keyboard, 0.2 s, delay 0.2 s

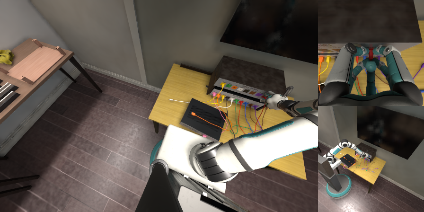R 782 677 377, 27 70 66, 33 58 -75, 22, tips 0 -21 145, 19 -5 146, -1 15 143, 12 -17 93, -15 7 144. Base. Camera 1638, 0 91 42, 100 0 0

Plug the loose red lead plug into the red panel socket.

> a5 f5 s12 x3 B 0 0 0.1
